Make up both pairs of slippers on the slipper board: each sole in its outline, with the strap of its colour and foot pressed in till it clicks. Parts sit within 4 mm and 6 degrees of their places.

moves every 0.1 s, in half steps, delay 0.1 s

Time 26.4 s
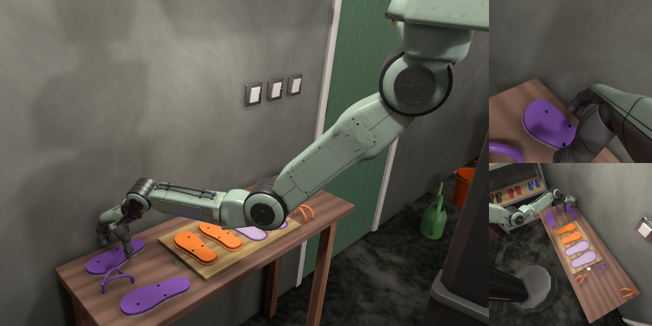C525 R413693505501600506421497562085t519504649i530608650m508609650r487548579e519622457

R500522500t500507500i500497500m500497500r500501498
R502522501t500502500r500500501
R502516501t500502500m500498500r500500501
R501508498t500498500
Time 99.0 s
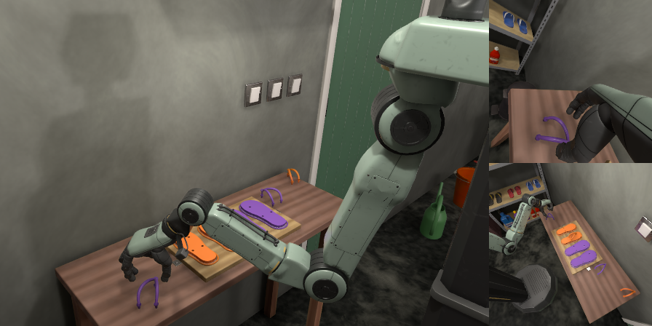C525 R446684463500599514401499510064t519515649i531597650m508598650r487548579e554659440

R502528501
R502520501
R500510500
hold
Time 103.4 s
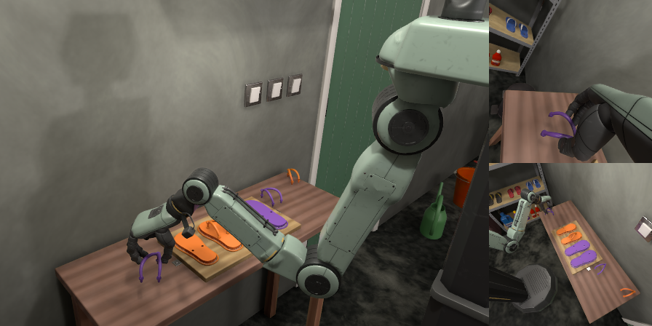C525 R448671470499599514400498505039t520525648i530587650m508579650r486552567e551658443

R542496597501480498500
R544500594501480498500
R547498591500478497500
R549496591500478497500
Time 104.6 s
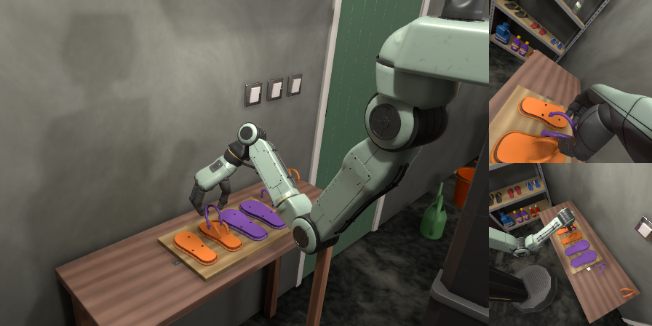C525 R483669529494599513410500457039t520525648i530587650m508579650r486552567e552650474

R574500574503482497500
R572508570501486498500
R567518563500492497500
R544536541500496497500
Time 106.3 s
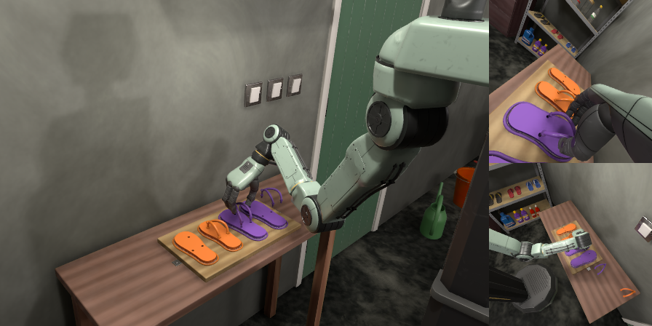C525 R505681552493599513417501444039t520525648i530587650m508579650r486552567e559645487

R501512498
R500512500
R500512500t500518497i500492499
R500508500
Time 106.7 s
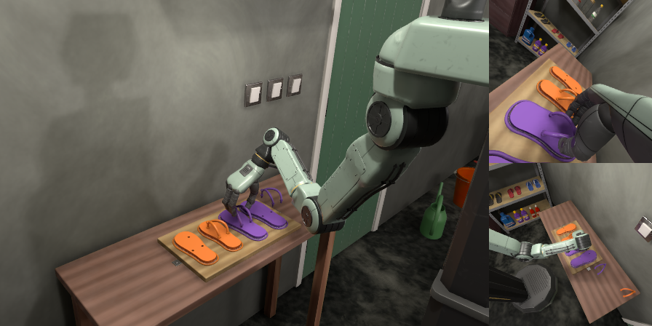C525 R505684551493599513417501444039t520525648i530587650m508579650r486552567e559646486

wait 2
Rt500513498i500494499m500493498
Rt500505499i500498499m500498499
Rt500499500i500501500m500501500
hold
Rt500499500i500501500m500501500
Ri500501500m500501500
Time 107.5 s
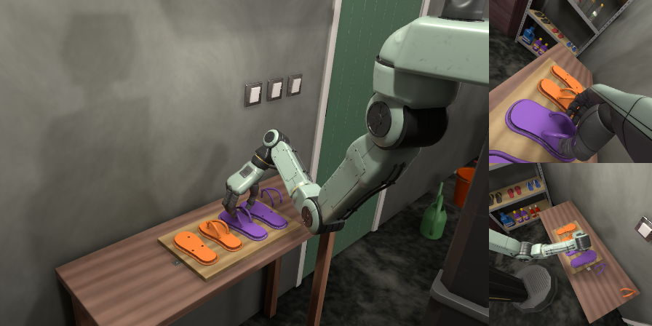C525 R505685551493599513417501444043t519523649i531589650m508581650r486552567e559646486

Rt500497500i500503500m500503500
Rt500495500i500505500m500508500r500498503
Rt500496500m500510500r501497507
Rt500499500i500502500r501497508
R500498500502500501500t500502500i500499500r501498508
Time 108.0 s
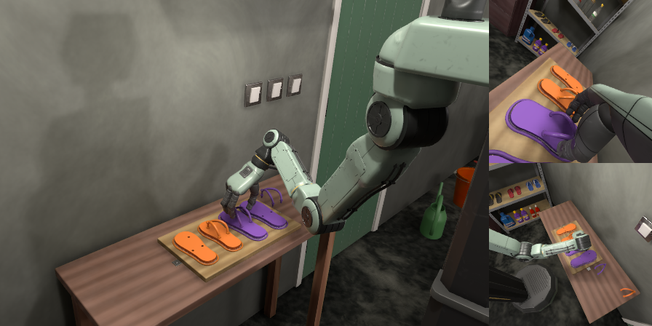C525 R505685551493599513417501444053t519519649i531593650m508589650r486550572e559646486

R504486495506498505500i499498500r500499506
R508476491511496509500
R507478488511496509500
R506488489508498506500i500499500
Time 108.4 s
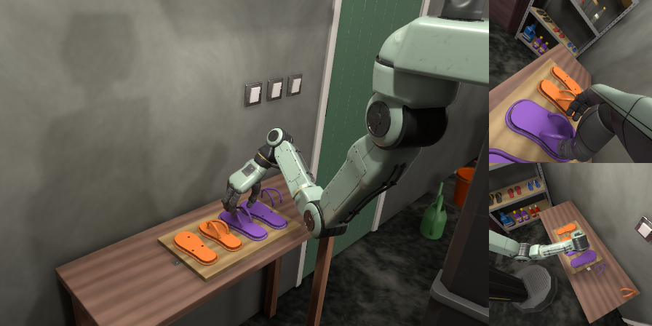C525 R506682550488598519418501443052t519521649i530592650m508591650r487548579e561647484

R504496495505498504500
R503500500
hold
hold
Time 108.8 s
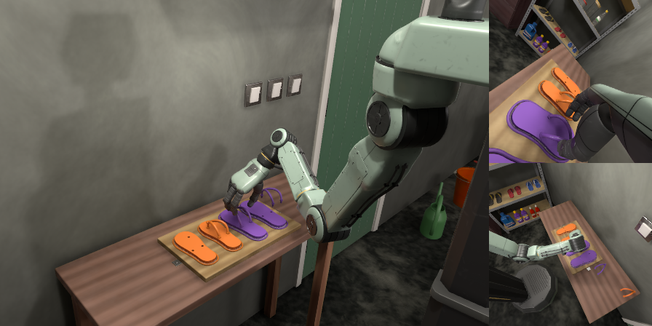C525 R507681550485597521419501442051t519521649i531591650m508591650r487548579e562649481

hold
Rt500504500i500497500m500496500
Rt500507500i500493500m500493500
Rt500510500i500490500m500490500
Rt500511500i500489500m500489500
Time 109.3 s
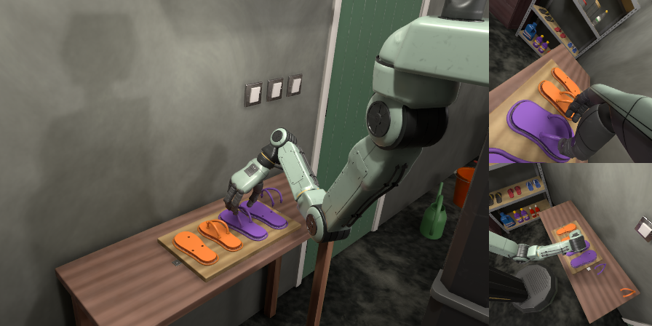C525 R507681550485597521419501442042t519525649i531587650m508586650r487548579e562649481

Rt500511500i500489500m500488500
Rt500510500i500495500m500494500
Rt500504500i500495500m500495500
Rt500503500i500497500
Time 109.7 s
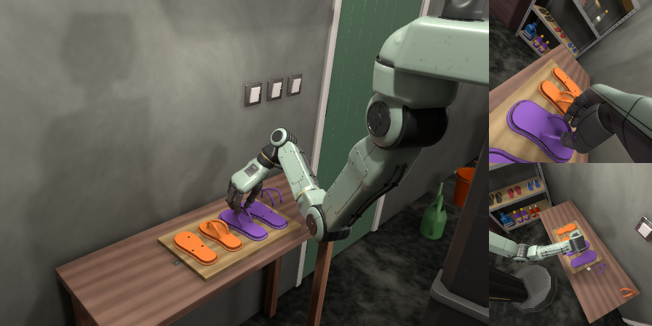C525 R507681550485597521419501442018t519538649i531576650m508575650r487548579e562649481

Rt501510496i499493498m500493497r500500499
Rt500501500i500499500m500499500r500500501
R498504499
R498512499i501502501r500500501
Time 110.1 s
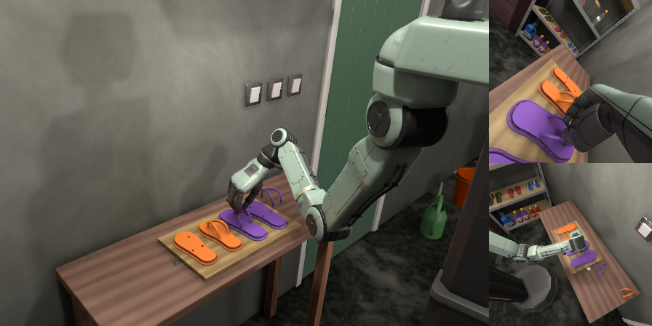C525 R507681550485597521419501442009t520543647i530571649m508571649r487548579e562649481

R501520498m500501500
R500526500
R500534500t501500500
R497538500
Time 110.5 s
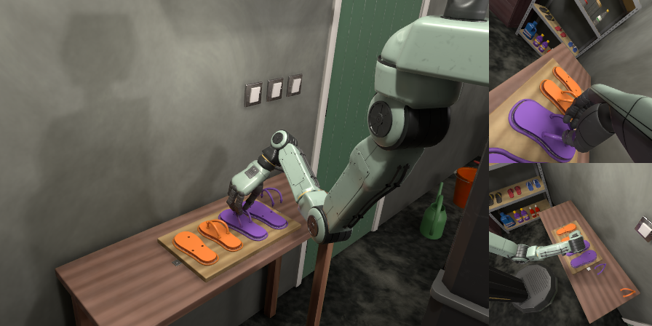C525 R507682549485596522419501442012t517540648i531571650m508571649r487548580e562649480

R495538503t503499501
Rt505498501m500502501
R493528505
R493514505t506497502
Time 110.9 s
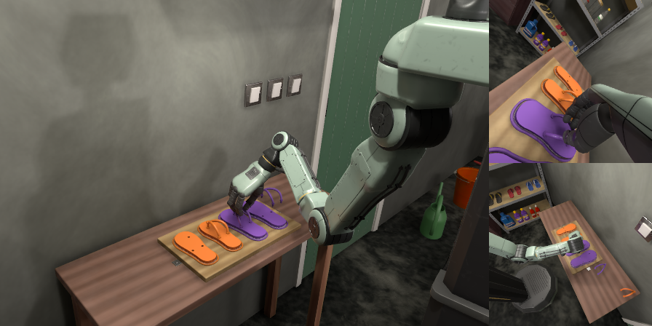C525 R508683549485596524418502442011t516541648i531572650m508571649r487548580e563650480

R495500503m500503502
R496486502t506497502
R497482500m500501501
R500486500499500502500t499501499m500499499
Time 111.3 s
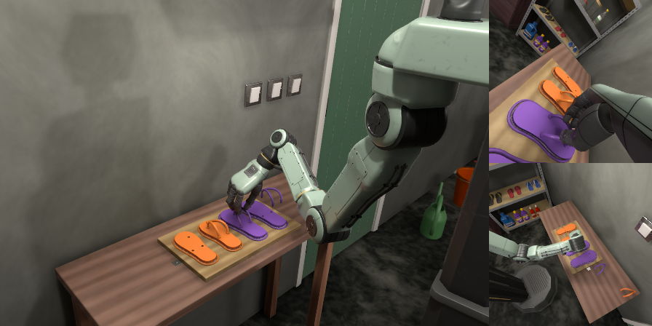C525 R507681550486597522419501442015t522538650i531572650m508574651r487548580e562650481

Rt497501499
Rt497501499
hold
hold
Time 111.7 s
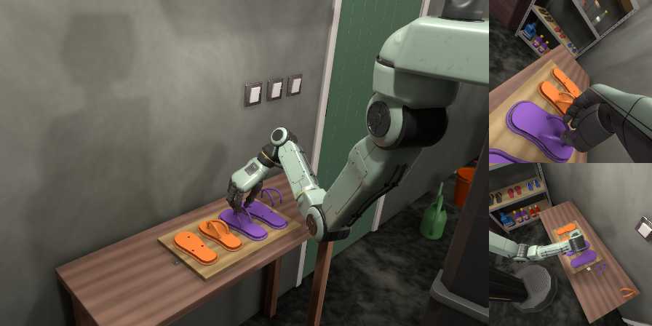C525 R507680550485597521419500442014t520539649i531572650m508573650r487548580e562649481

hold
R500486500t499496500i500504500m500504500
R502474501500504500500t499493500i500508500m500507500
R505472512498522499500t500490500i500510500m500510500
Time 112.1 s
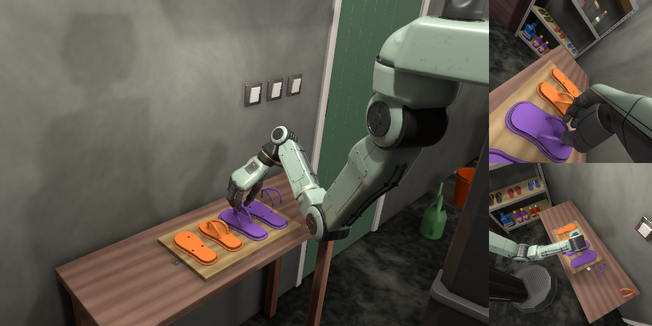C525 R507678550485597521418500442017t520538649i531574650m508574650r487548580e562649482

R512478523494540498500t500489500i500511500m500511500
R516486531491552498500t500488500i500511500m500512500
R517496533491558498500t500488500i500512500m500512500
R517500533494558498500t500488500i500512500m500511500
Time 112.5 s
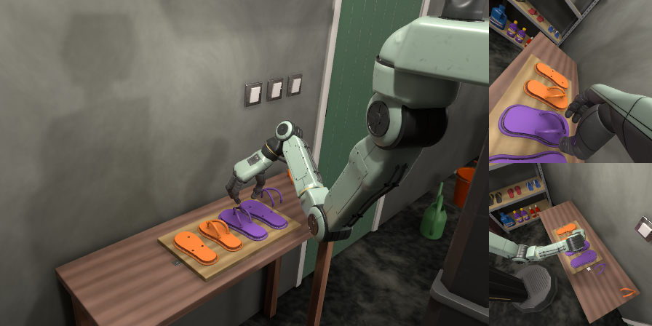C525 R510674555494598520404500471044t519525649i531588650m508588650r487548580e563649481

R517500533493558499500m500508500
R516500531494558501500t500495500
R517502533494558501500
R517502533493558502500
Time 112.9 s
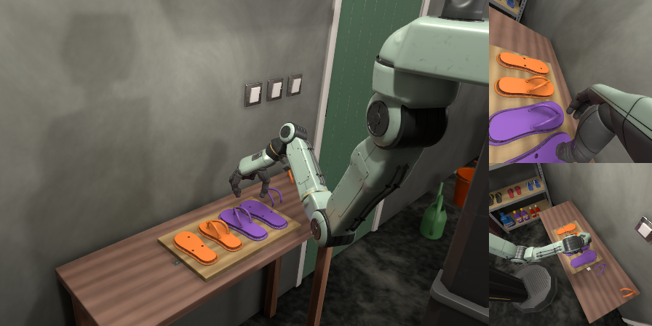C525 R514674562502599515401500515064t519515649i531598650m508598650r487548580e565651478

R517502533495558503500
R517502533495558503500
R518502531495560503500
R520502532496560505500
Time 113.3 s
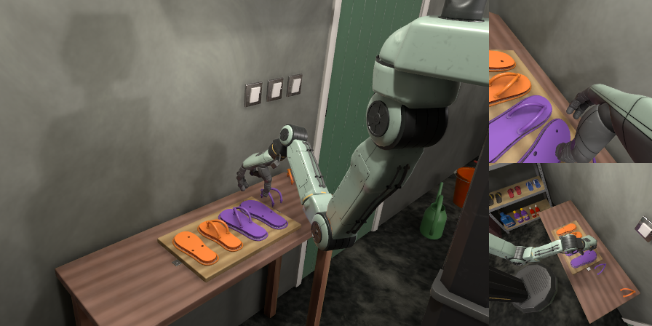C525 R518674569504600507418499557064t519514649i531598650m508598650r487548580e565652476

R520504532496558505500
R518504531496558505500
R518502531498558506500
R518502531499558507500
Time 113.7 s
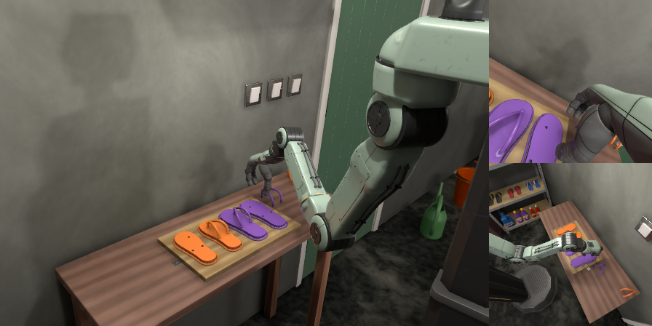C525 R522675576502600502452500588064t519514649i531598650m508598650r487548580e564652476

R520502532499558507500
R520504532499558507500
R518504531501558506500
R520504529501558506500
